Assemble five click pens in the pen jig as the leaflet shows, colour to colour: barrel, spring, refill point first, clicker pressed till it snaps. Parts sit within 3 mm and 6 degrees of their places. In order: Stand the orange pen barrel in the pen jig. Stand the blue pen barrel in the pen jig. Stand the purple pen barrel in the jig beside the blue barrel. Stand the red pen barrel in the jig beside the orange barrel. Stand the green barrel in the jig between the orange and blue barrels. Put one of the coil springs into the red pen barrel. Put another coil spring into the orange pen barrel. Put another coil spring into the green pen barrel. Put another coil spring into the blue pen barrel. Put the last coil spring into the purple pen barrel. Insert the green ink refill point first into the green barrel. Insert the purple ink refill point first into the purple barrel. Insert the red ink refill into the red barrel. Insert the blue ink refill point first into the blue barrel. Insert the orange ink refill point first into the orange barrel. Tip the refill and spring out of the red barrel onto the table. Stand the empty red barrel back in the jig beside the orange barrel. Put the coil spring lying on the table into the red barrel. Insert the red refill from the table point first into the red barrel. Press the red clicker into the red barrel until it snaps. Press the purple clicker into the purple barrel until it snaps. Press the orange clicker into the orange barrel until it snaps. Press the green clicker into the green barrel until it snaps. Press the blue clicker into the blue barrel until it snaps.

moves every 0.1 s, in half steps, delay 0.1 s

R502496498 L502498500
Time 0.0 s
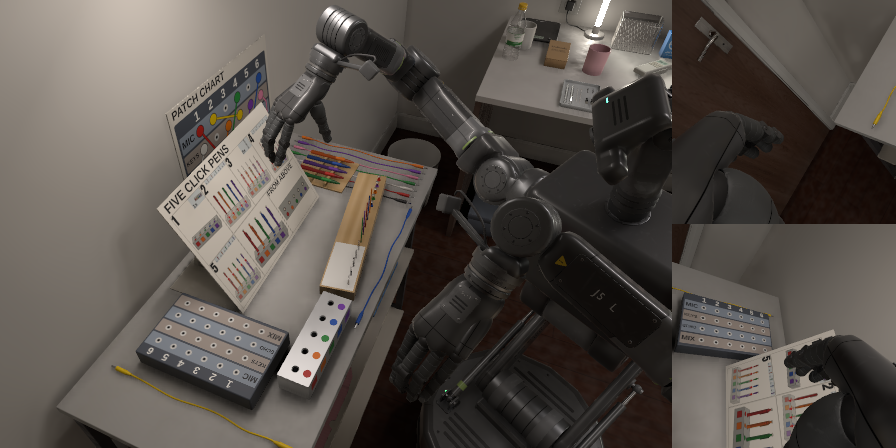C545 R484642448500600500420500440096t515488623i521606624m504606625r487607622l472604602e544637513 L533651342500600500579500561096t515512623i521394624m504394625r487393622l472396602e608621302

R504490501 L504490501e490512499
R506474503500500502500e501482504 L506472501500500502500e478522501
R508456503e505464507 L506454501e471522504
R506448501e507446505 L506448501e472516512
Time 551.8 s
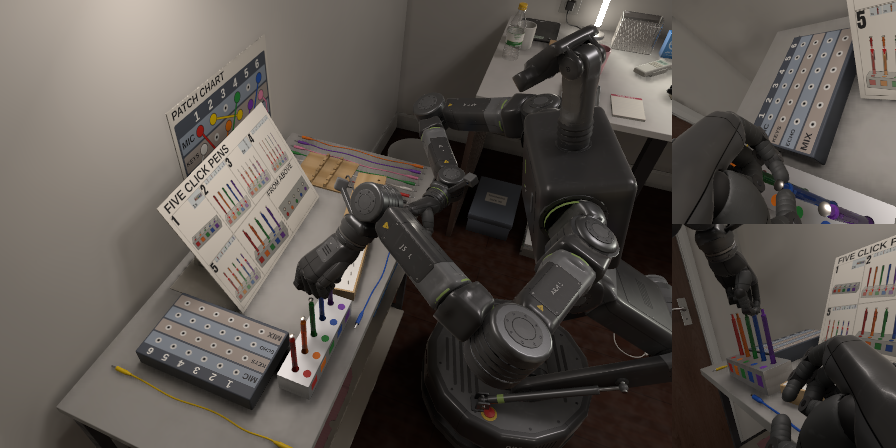C545 R544711448485545412412454492004t517533606i518561608m506543574r490540566l479539560e571700571 L493692401501600500590499543001t517466606i519444608m506456564r490458557l478459552e562657349

Lt500505500i499493500m500501504r500501502l500500502
Lt501502500m500500506r500500504l500501503
Lm500501507r500501503
L502494502t500499500m500500505
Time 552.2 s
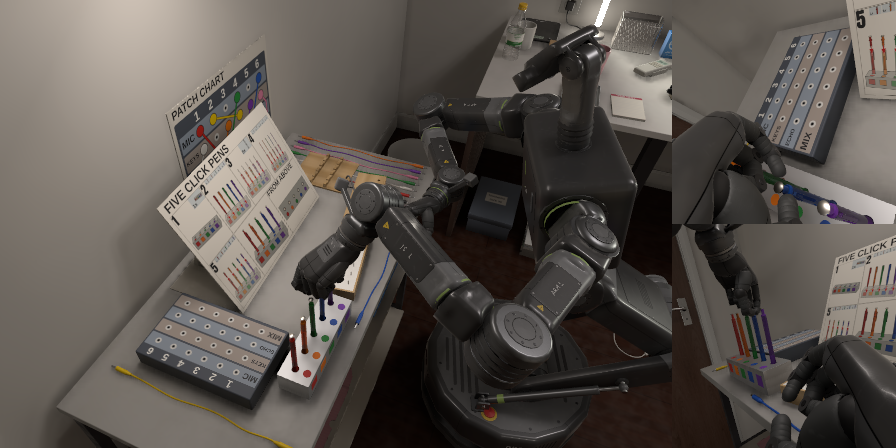C545 R544711448485545412412454492004t517533606i518561608m506543574r490540566l479539560e571700571 L493692402501600500590499543008t517470606i518438608m506456569r490458560l478460555e562657349

L502480502m500500504r500500502l500500502
L502464500r500500502
L509452491
L517448478r500500502l501500502
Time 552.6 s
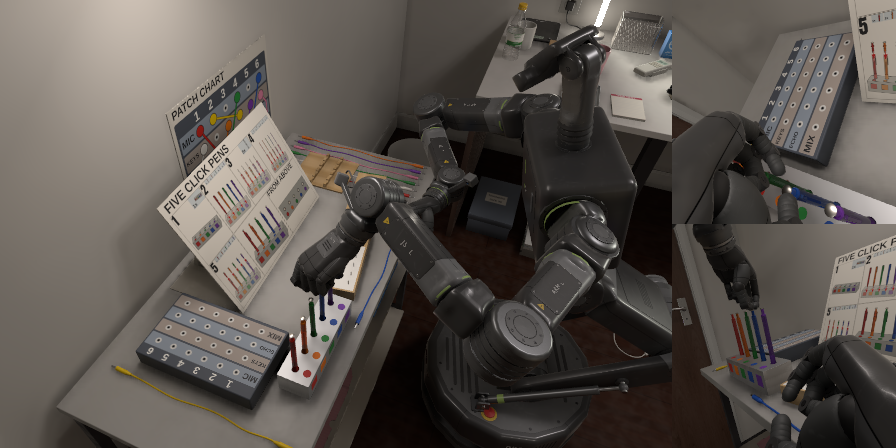C545 R544711448485545412412454492004t517533606i518561608m506543574r490540566l479539560e571700571 L493688401501600500590499543008t517469606i518437608m506456574r490459562l478460557e562656350

L528444459r500500502
L534442446r500500502
L539440439l500500501
L538442441r500501501
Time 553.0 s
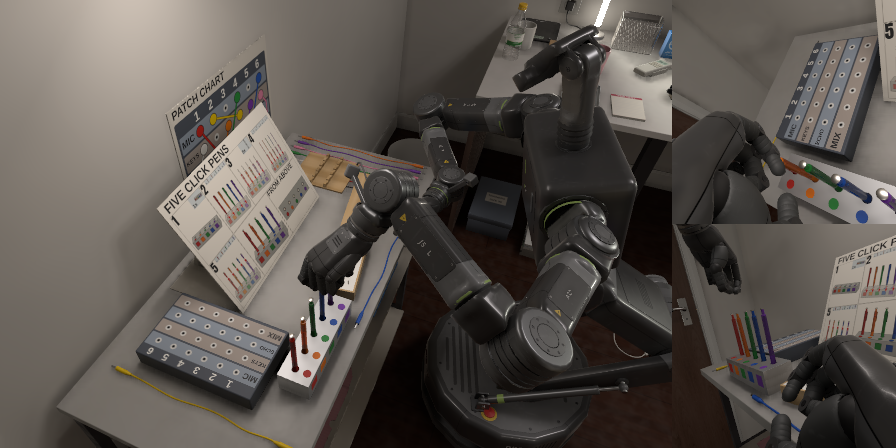C545 R544711448485545412412454492004t517533606i518561608m506543574r490540566l479539560e572700571 L498677393500600500590500543008t517469606i518437608m506456574r490459564l479460558e567654346

L536446446r500501501l500501501
L530456456
L522466469e522494489
L515476480
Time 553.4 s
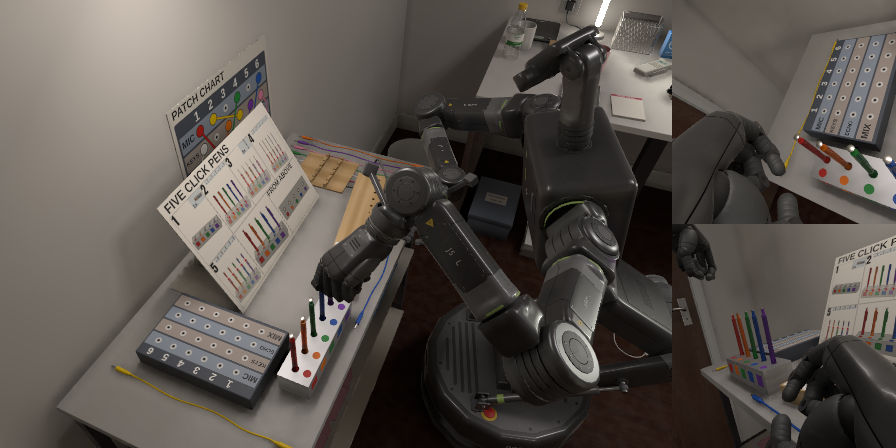C545 R544711448485545412412454492004t517533606i518561608m506543574r490540566l479539560e572700571 L504668382500600500590500543008t517469606i518437608m506456574r490460566l478461560e574654341

L509486491
hold
hold
hold
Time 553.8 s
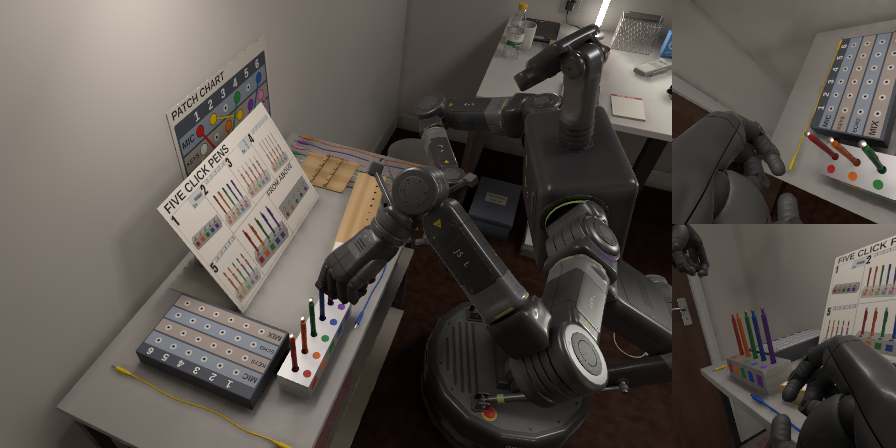C545 R544711448485545412412454492004t517533606i518561608m506543574r490540566l479539560e572700571 L506666380501600500590499543008t517469606i518437608m506456574r490460566l478461560e577654340

hold
hold
hold
hold
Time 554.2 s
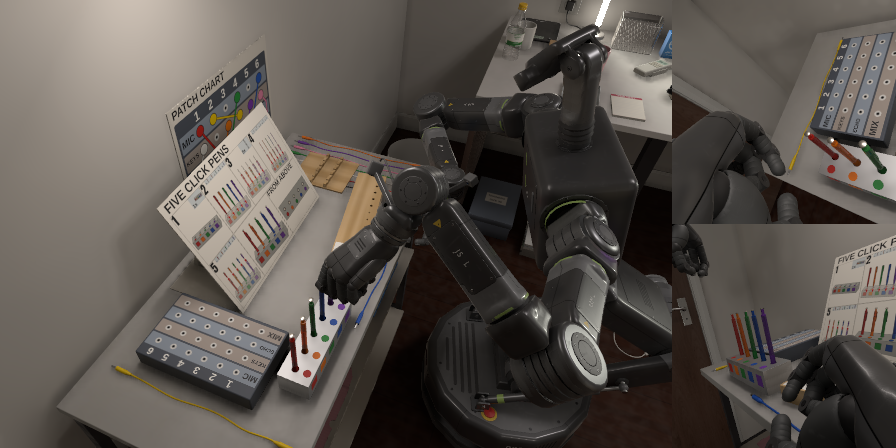C545 R544711448485545412412454492004t517533606i518561608m506543574r490540566l479539560e572699571 L506666380501600500590499543008t517469606i518437608m506456574r490460566l478461560e577654340

hold
hold
hold
hold
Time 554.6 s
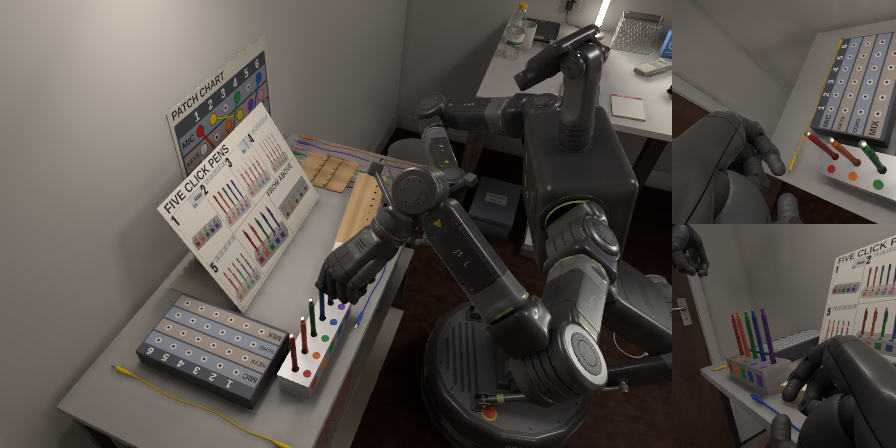C545 R544711448485545412412454492004t517533606i518561608m506543574r490540566l479539560e572699571 L506666380501600500590499543008t517469606i518437608m506456574r490460566l478461560e577654340

done
